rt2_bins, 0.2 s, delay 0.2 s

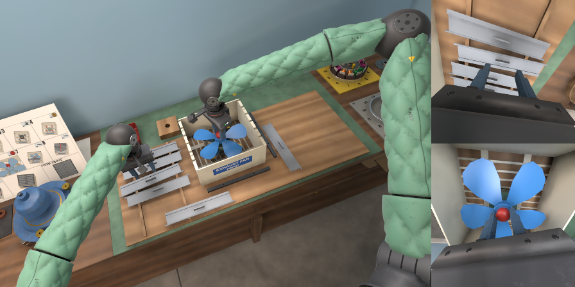R 730 -334 118, 0 0 -100, 98 -21 0, 28. L 854 -55 90, 0 0 -100, 44 90 0, 54. Base. Camera 289 65 879, 45 -38 -81, -75 -65 -11

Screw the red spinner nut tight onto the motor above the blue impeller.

0 128 128 128 129 127 85 255 128 128 128 128 128 128 130 128 128 128
